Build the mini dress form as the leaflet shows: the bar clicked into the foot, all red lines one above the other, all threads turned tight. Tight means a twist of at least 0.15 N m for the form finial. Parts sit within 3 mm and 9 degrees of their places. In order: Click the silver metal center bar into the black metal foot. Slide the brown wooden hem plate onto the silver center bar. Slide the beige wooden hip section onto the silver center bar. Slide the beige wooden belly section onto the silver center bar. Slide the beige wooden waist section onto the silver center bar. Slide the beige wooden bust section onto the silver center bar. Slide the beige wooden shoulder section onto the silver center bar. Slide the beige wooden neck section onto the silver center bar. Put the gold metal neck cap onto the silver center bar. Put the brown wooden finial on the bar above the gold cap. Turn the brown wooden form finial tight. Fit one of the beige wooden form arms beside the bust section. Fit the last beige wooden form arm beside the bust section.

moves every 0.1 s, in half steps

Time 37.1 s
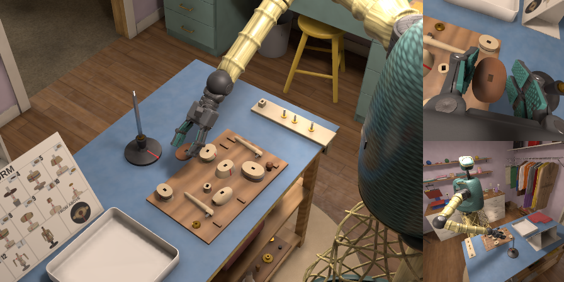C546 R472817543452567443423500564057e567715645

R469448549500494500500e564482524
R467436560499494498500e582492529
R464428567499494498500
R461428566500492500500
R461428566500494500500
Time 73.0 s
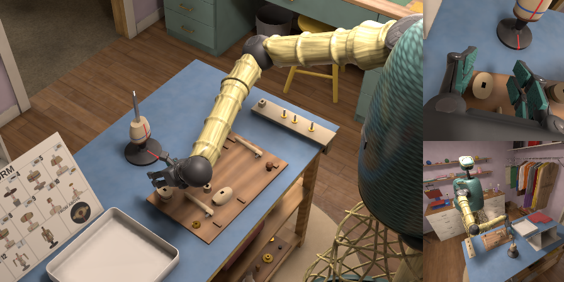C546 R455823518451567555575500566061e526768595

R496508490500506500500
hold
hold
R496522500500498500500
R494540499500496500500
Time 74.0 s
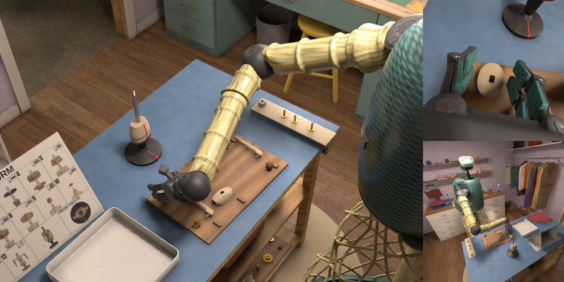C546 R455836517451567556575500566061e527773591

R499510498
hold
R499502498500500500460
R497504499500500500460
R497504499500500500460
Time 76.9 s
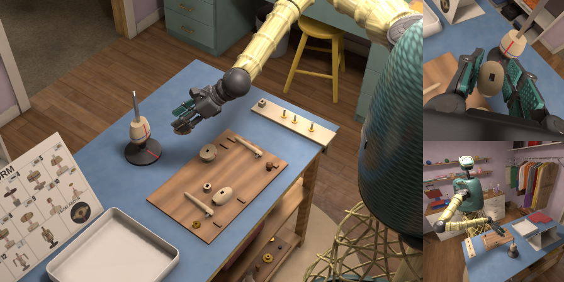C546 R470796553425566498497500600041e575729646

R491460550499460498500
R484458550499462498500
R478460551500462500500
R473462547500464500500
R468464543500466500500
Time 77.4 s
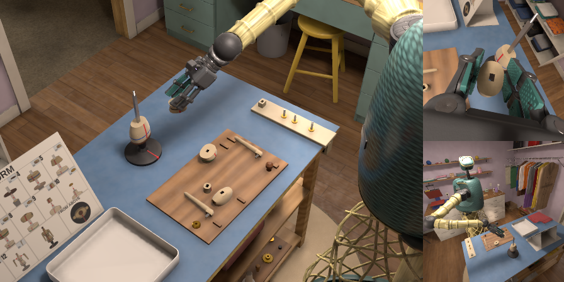C546 R465784565431567472463500593041e591717652

R467466542500468500500
R466466540500470500500
R463466539500470500500
R463468539502470499500
R463468539502468499500
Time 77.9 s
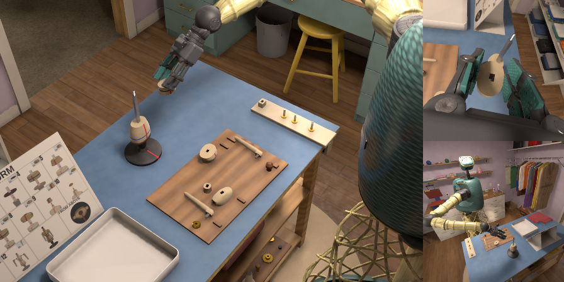C546 R456775576442567454438500579041e591711652

R463464539500466500500e513498502
R461460543500464500500e506500501
R462464542500466500500e500496500
R464466537500470500500e497494499
R474478526500478500500e503496501
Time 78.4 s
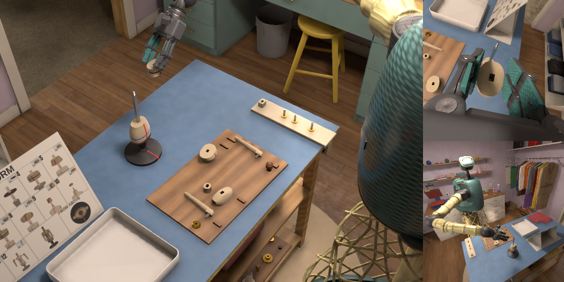C546 R447764586458567438417500556041e583712650

R480484517500484500500
R489492509
R495500503
hold
hold
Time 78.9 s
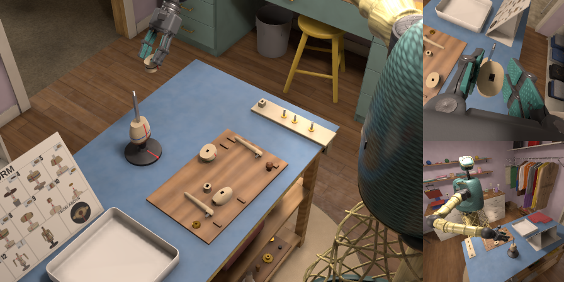C546 R446763588461567436415500552041e580713649

R487504487
R478506471
R469508453
R464510445
R460508440
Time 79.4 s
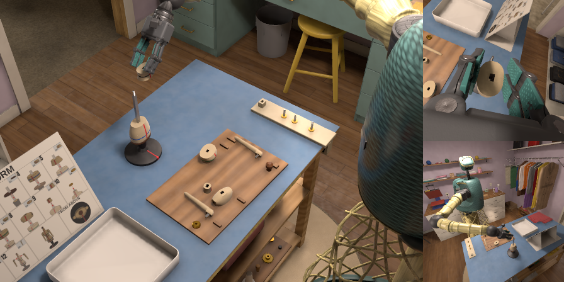C546 R440764577461567436415500552041e573713647

R460508440
R463508443498500501500
R468510452
R477514470
R486522485
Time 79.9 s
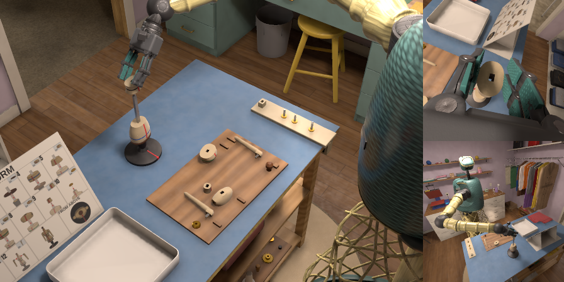C546 R433766565461566436415500552041e562714642

R493526497
R497528499
R497526499
R496524500
R496520500
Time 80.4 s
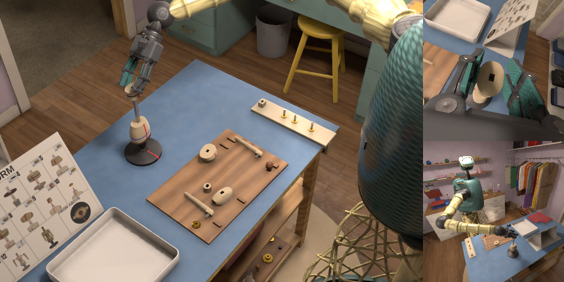C546 R432772565461566436415500552041e561716642

R496518500
hold
hold
hold
R497520499
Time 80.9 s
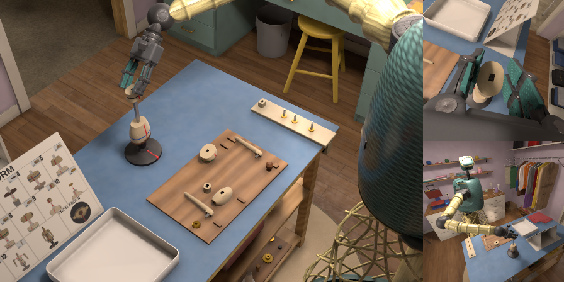C546 R432774565461566436415500552041e561716642

R497540499
R496560500
R496572500
R496578500
R496578500
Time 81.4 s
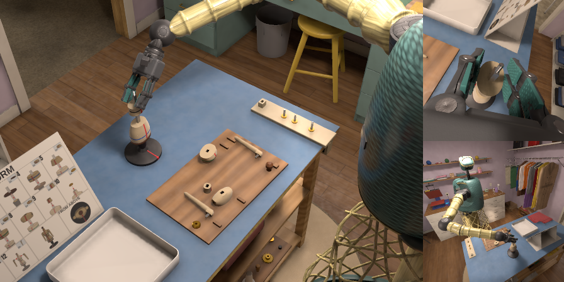C546 R432790565461566436415501552041e559722640

R497570499
R496558500
R496540500
R496526500
R497514499
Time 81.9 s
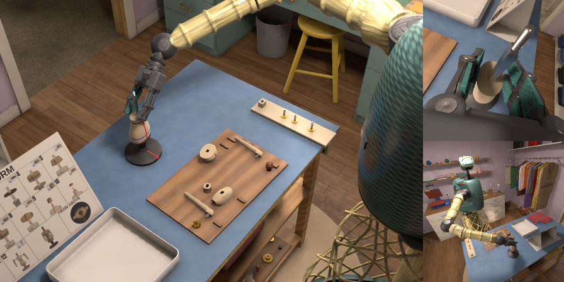C546 R432801565461566436415501552041e558727639

hold
hold
R496508500502500499517
hold
R496506500500500500500
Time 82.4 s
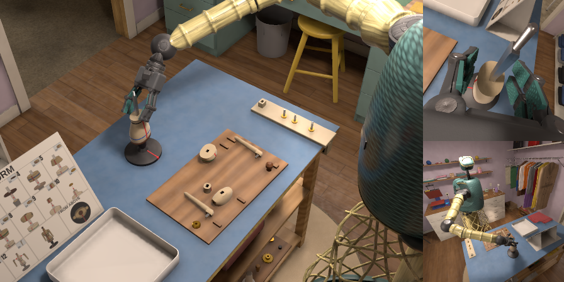C546 R432802565461566436415500552058e557727638

hold
R499500503
R504492510
R509482523
R518468536
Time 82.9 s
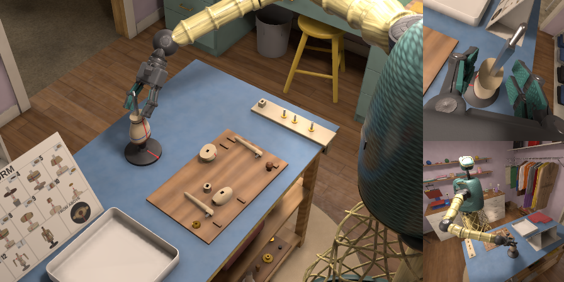C546 R434798568461566436415500552058e560726640

R527460544500500500514
R544468541500498500500
R558486525500496500500
R570520499500494500500
R574550475501494497500
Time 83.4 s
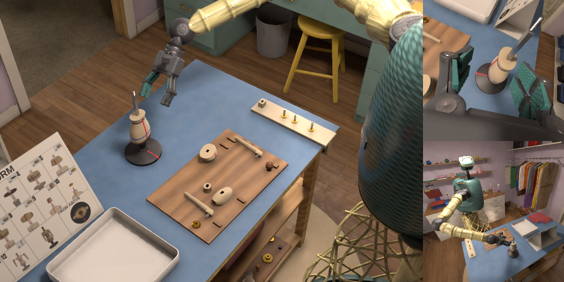C546 R450795574462566435414500550072e574722646

R577564464501494497500
R578564463500492500500e574506520
R579562465500492500500e574502520
R581562467499494498500
R578562463499492498500
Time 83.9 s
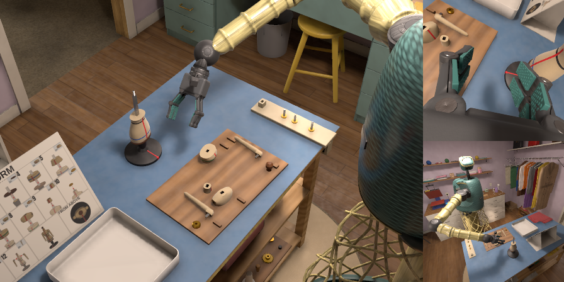C546 R472811564466566433411500545072e584725649

R577562464500492500500
R568556470500494500500
R560548475501496497500
R542536481501496497500
R529526487500496500500
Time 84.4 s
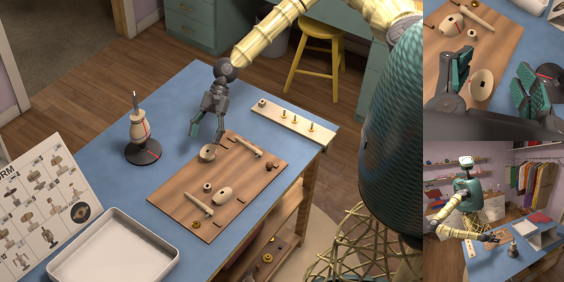C546 R488823557470567432409500541072e590727651

R513516494500498500500
hold
hold
hold
R500520500500502500500
R503538501500504500500
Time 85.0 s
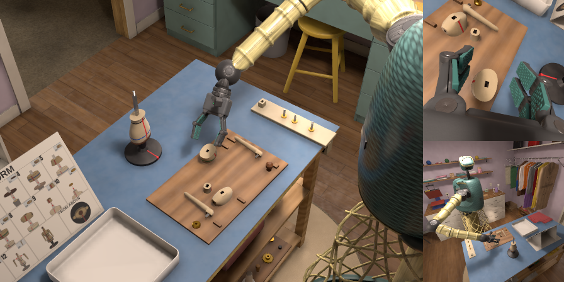C546 R490825557469567432409500541072e590727651

R503550501
R500554500
R500548500
R500536500
R497522502
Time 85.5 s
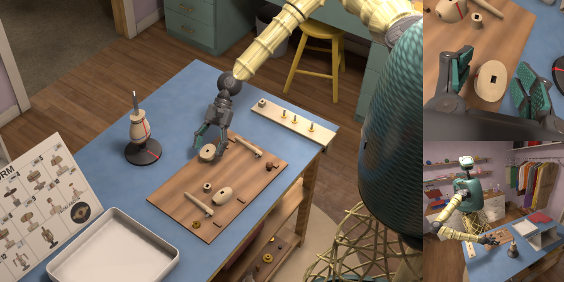C546 R490836557469567432409500542072e588732649

hold
hold
R498502501500500500460
R498502501500500500460
R497504499500500500460
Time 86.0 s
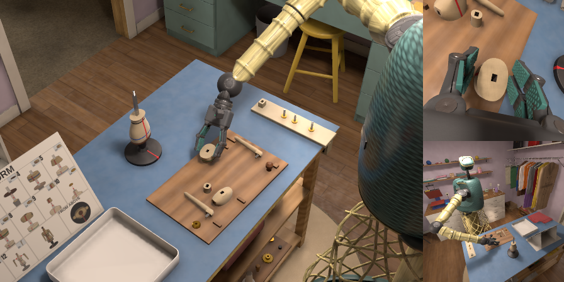C546 R490837557468566432409500542052e587733649

R497504499502500499460
R497506499500500500490
R497506499500500500490
R500506500500500500490
hold
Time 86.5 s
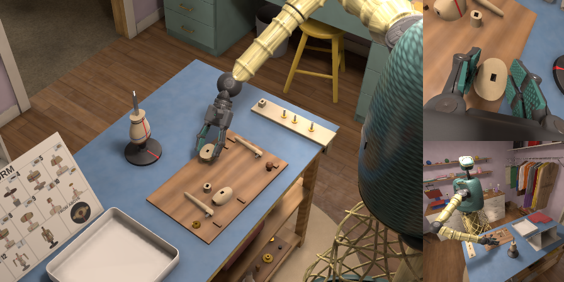C546 R490837557468567432409500542051e587732649

hold
hold
hold
R500490500
R498472501
R493450504
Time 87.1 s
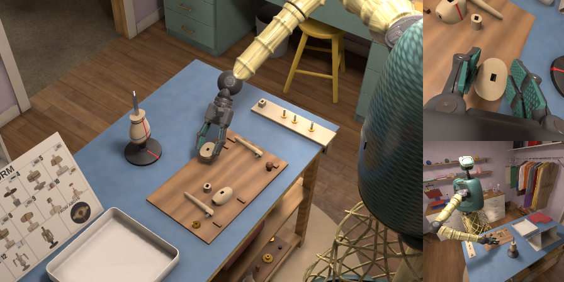C546 R490834557468567433409500542051e588731650

R486438508
R471430518499502498500
R455426530499504498500
R445422536499504498500
R442422539
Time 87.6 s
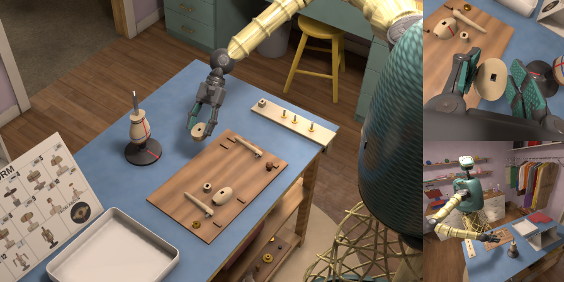C546 R482814563467567433411501545051e591723651

R441420541500504500500
R441422541
R441422541499504498500e526476508
R440422540499504498500e523478507
R440420540500504500500e520476506
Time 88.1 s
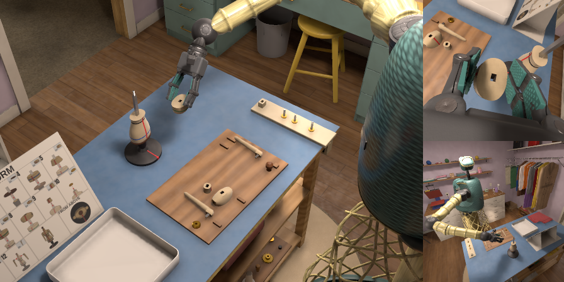C546 R467791574466567434412502547051e589719651

R440420540500504500500e518474506
R440422540500506500500e515478505
R442424539
R448430537499504498500
R453438531499504498500
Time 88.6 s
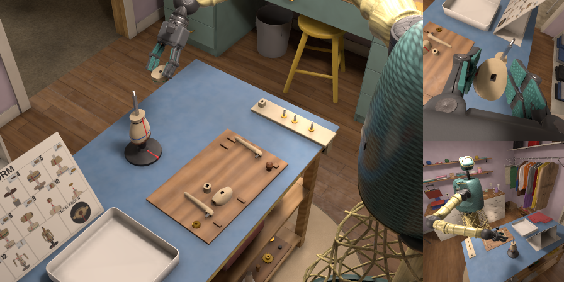C546 R452770584464567435414502551051e583715650

R466458521
R476474515
R485488507
R492498503
R497502499500502500500
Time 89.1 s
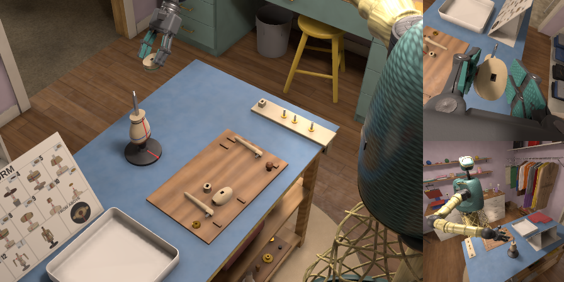C546 R446763588463567435414503552051e579713649

R497502499
hold
R494504499
R487506487
R480506472
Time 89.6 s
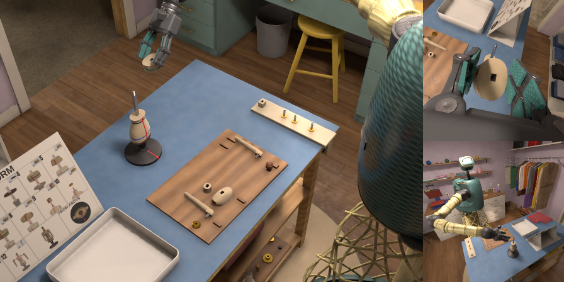C546 R446763587462566435415503552051e579713649

R470508455
R464510445
R460510440
R459510441500500500500e484500493
R463508443
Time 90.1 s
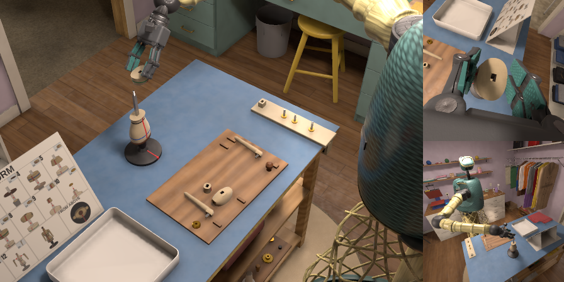C546 R437764572463567435415503552051e567715645

R468510452500500500500
R477516470
R486520485
R493526497
R497528499
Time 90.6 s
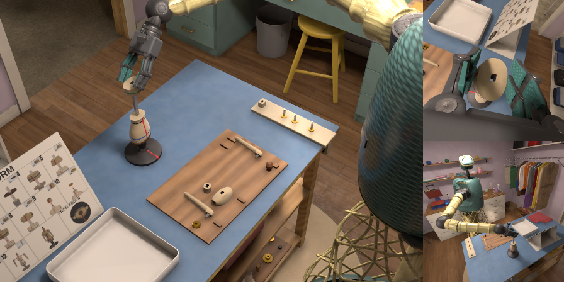C546 R433768565463567435415503552051e561716642

R497526499
R496524498
R496520500
R496518500
hold
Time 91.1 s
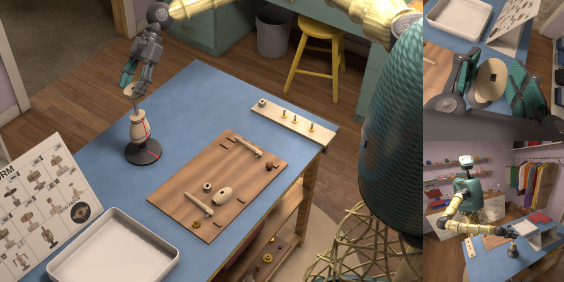C546 R433774565463567435415503552051e561718641

R497506499
hold
hold
R496520500
R496540500
R496560500
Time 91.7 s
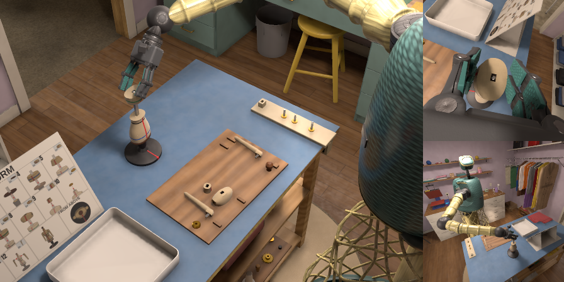C546 R433778565463567435415503552051e560720641

R496570500
R496568500
R497558499
R497540499
R497526499
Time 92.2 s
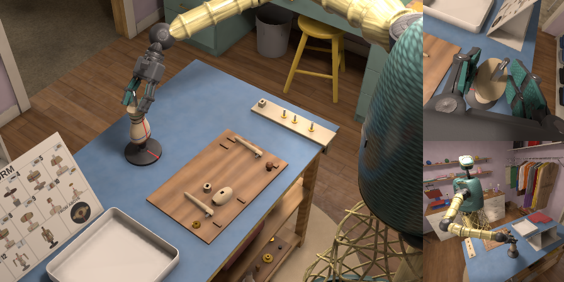C546 R433793565463566435415503552051e559725639

R496514500
hold
hold
R496506500500500500517
hold
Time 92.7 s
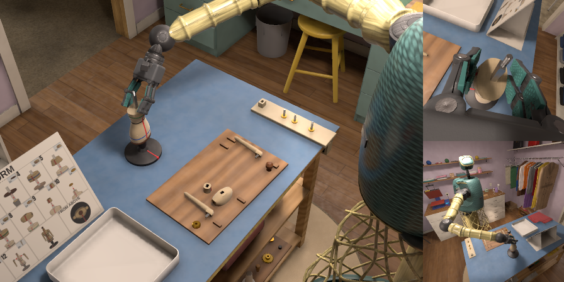C546 R433794565463567435415503552052e559726639

hold
hold
R501496506
R508486516
R517472532
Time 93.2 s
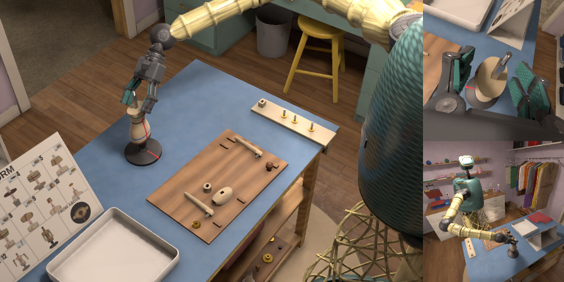C546 R434792566463567435415503552068e560725640

R526458545
R536458546500492500492
R544470534500482500500
R547492515500472500500
R546512498500464500500
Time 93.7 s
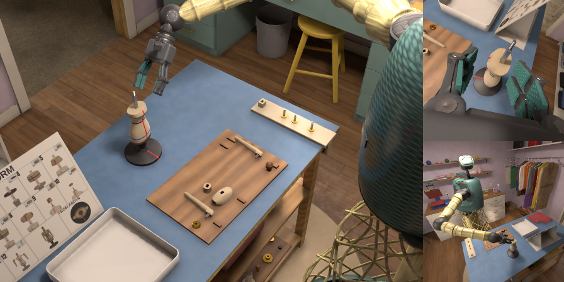C546 R445783576470566432409502542060e570721645

R545524486500460500500
R543526483500460500500
R543526483502460499500
R542526481502460499500
R544528480500460500500
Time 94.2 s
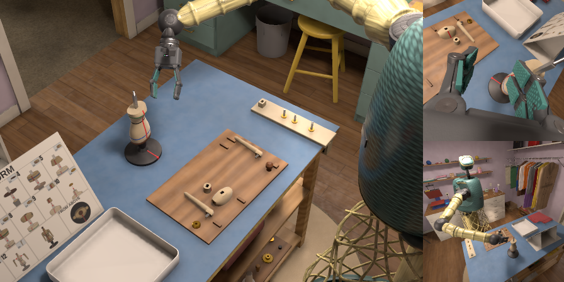C546 R458788572495567426400501507060e568723644

R545528482500460500500
R544528484500460500500
R543526483502460499500
R542526481502460499500e509504504
R543526483499460498500
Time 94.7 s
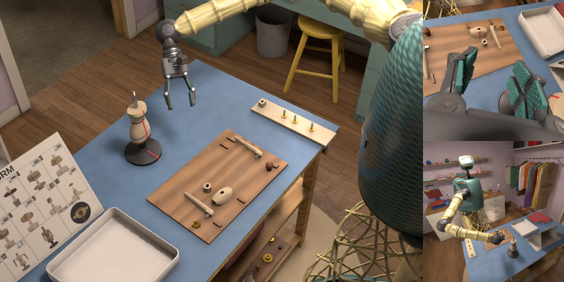C546 R470794567521567429404500472060e564726642

R544528484499460498500
R543526483502460499500
R542526481502460499500
R543526483502460499500
R541528482500460500500
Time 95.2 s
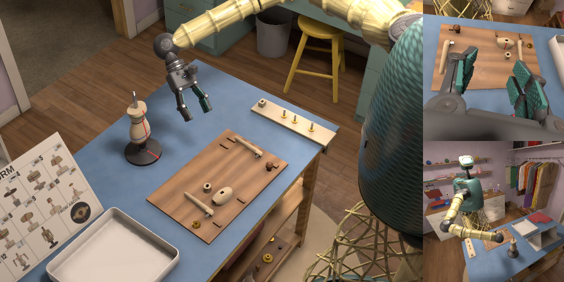C546 R483800563545567441421500439060e559729639

R536526478500460500500
R531526474502460499500
R525526468502460499500
R520526464501462497500
R515526460501462497500
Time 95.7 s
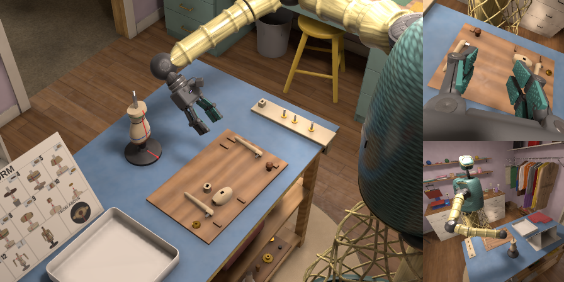C546 R492806556563567461448500415060e550731633

R511526458500460500500e475508482
R508524455500460500500e473512479
R507524454500462500500
R505524455501462502500
R507524454503460501500e462490472
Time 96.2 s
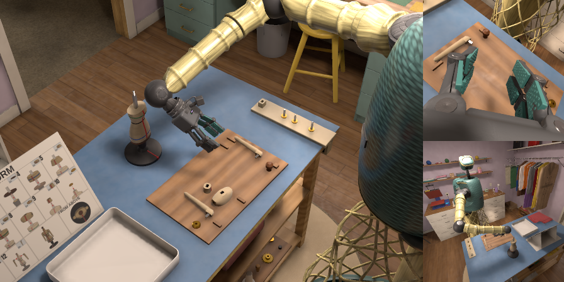C546 R495812545573567486481500402060e538736623

R507526454502460499500e455474469
R505526455500462500500e455466469
R505524455500462500500e457466468
R508524455500462500500e452464461
R506524456500462500500e453460458
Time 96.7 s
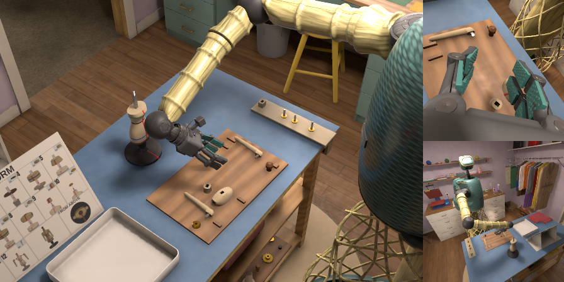C546 R498818533573567513518500402060e521732608

R505524455501462502500e457468456
R504524453501462502500e455468450
R505524455500462500500e455466446
R505522455500462500500
R506524456500462500500
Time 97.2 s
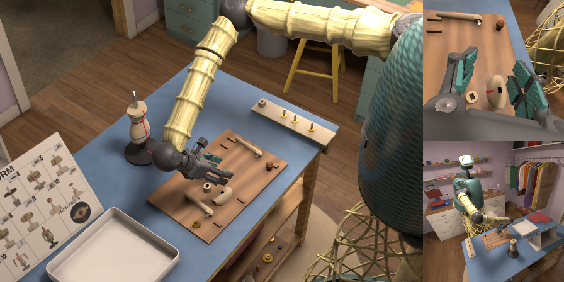C546 R501824521564567538551500414060e507727590

R504522460500466500500e472488454
R502518468500474500500e474470462
R500514477501482502500e479466470
R499510487500490500500e489472486
R500506496500496500500
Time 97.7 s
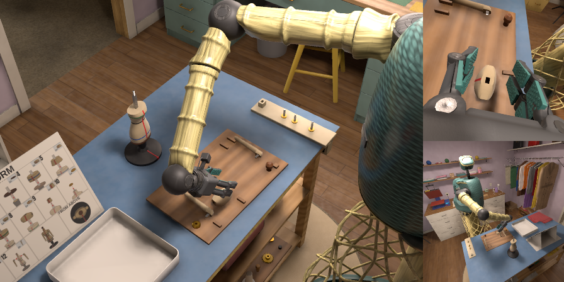C546 R502827513554566552569500428060e500725577

hold
hold
hold
R498520501
R500538504
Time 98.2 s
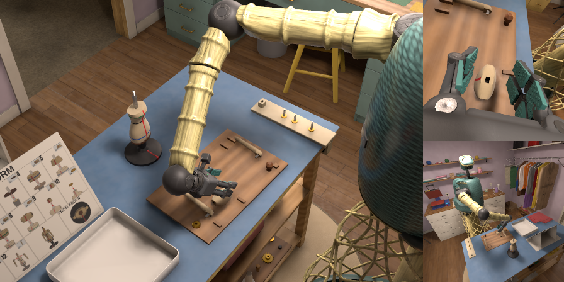C546 R502828513554567552569500428060e500725577

R500552504
R498554501
R499546498
R497534499
R497522499
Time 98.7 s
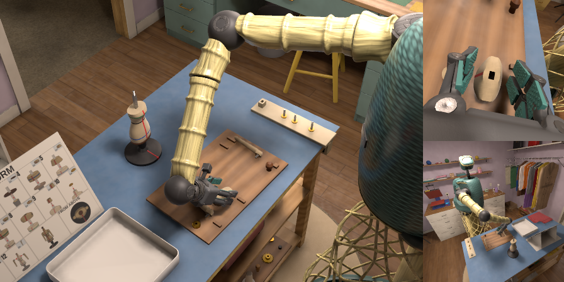C546 R503840514554567552569500428060e500732574

hold
hold
R497502499500500500481
hold
hold
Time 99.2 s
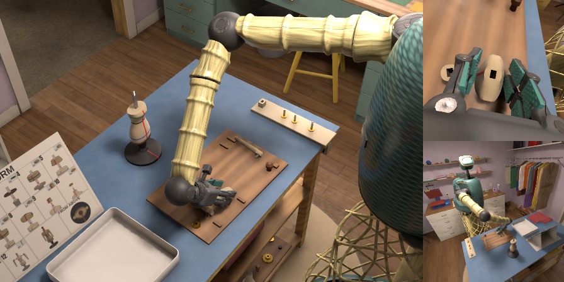C546 R503840514554567552569500428046e500732574

hold
hold
R498506501500500500495
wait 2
R497488499
R498470501
R494452506500506500500
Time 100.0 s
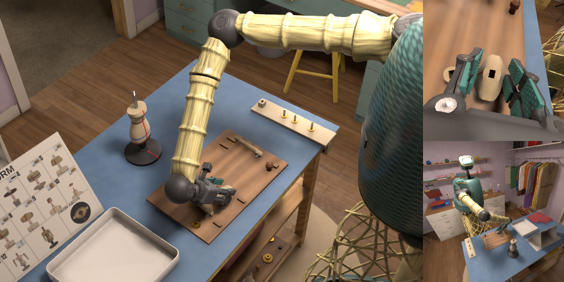C546 R503837514553567552569501428045e500730575

R488444512499514498500
R480448522499524498500
R477460528501532497500
R475468532501538497500
R473472533500538500500
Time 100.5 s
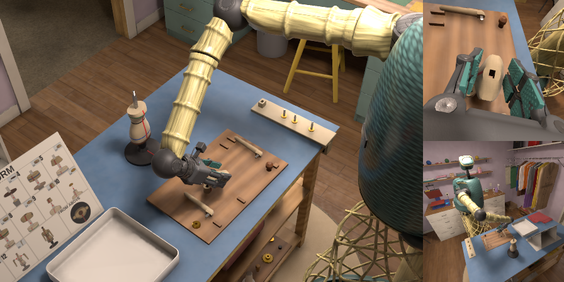C546 R498824520564567538550500414045e505722587

R473476533500538500500e541480571
R473476533500538500500e543482570
R473476533500538500500e540472565
R473474533500536500500e543470565
R473472533499536498500
